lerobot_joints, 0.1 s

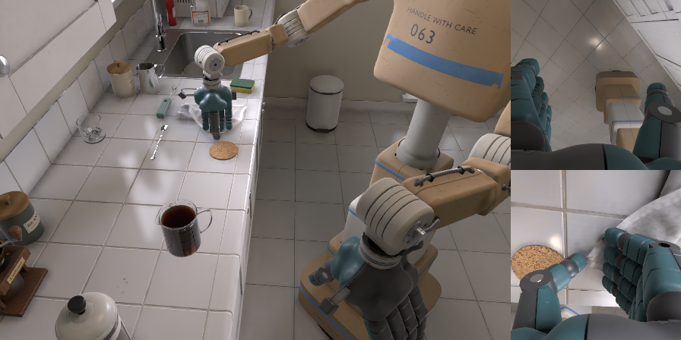R joints 5 47 81 46 -90 124, 399 -557 28, -3 -2 -100, -63 -78 3, 26, tips 0 -29 180, 43 23 183, 14 23 183, -14 23 183, -43 23 183. L joints 51 14 59 16 -108 98, 653 241 181, 0 0 -100, 0 -100 0, 156, tips 0 97 180, 43 -93 183, 14 -93 183, -14 -93 183, -43 -93 183. Torso joints 742. Camera 999 372 817, -48 -57 -67, -76 65 0
{"right_j1.pos": 4.8, "right_j2.pos": 46.8, "right_j3.pos": 81.0, "right_j4.pos": 45.5, "right_j5.pos": -89.7, "right_j6.pos": 123.9, "right_grip.pos": 16, "right_thumb_x.pos": 0.0, "right_thumb_y.pos": -28.6, "right_thumb_z.pos": 180.4, "right_index_x.pos": 42.7, "right_index_y.pos": 22.9, "right_index_z.pos": 183.3, "right_middle_x.pos": 14.2, "right_middle_y.pos": 22.9, "right_middle_z.pos": 183.3, "right_ring_x.pos": -14.2, "right_ring_y.pos": 22.9, "right_ring_z.pos": 183.3, "right_little_x.pos": -42.7, "right_little_y.pos": 22.9, "right_little_z.pos": 183.3, "left_j1.pos": 50.6, "left_j2.pos": 13.6, "left_j3.pos": 59.4, "left_j4.pos": 15.6, "left_j5.pos": -108.3, "left_j6.pos": 98.0, "left_grip.pos": 100, "left_thumb_x.pos": 0.0, "left_thumb_y.pos": 96.6, "left_thumb_z.pos": 180.2, "left_index_x.pos": 42.7, "left_index_y.pos": -93.4, "left_index_z.pos": 183.4, "left_middle_x.pos": 14.2, "left_middle_y.pos": -93.4, "left_middle_z.pos": 183.4, "left_ring_x.pos": -14.2, "left_ring_y.pos": -93.4, "left_ring_z.pos": 183.4, "left_little_x.pos": -42.7, "left_little_y.pos": -93.4, "left_little_z.pos": 183.4, "t1.pos": 742.4}

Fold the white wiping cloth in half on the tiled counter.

{"right_j1.pos": 4.5, "right_j2.pos": 46.9, "right_j3.pos": 80.7, "right_j4.pos": 45.4, "right_j5.pos": -89.6, "right_j6.pos": 123.7, "right_grip.pos": 11, "right_thumb_x.pos": 0.0, "right_thumb_y.pos": -23.6, "right_thumb_z.pos": 180.4, "right_index_x.pos": 42.7, "right_index_y.pos": 18.9, "right_index_z.pos": 183.3, "right_middle_x.pos": 14.2, "right_middle_y.pos": 18.9, "right_middle_z.pos": 183.3, "right_ring_x.pos": -14.2, "right_ring_y.pos": 18.9, "right_ring_z.pos": 183.3, "right_little_x.pos": -42.7, "right_little_y.pos": 18.9, "right_little_z.pos": 183.3, "left_j1.pos": 50.6, "left_j2.pos": 13.6, "left_j3.pos": 59.4, "left_j4.pos": 15.6, "left_j5.pos": -108.4, "left_j6.pos": 98.0, "left_grip.pos": 100, "left_thumb_x.pos": 0.0, "left_thumb_y.pos": 96.6, "left_thumb_z.pos": 180.2, "left_index_x.pos": 42.7, "left_index_y.pos": -93.4, "left_index_z.pos": 183.4, "left_middle_x.pos": 14.2, "left_middle_y.pos": -93.4, "left_middle_z.pos": 183.4, "left_ring_x.pos": -14.2, "left_ring_y.pos": -93.4, "left_ring_z.pos": 183.4, "left_little_x.pos": -42.7, "left_little_y.pos": -93.4, "left_little_z.pos": 183.4, "t1.pos": 742.2}
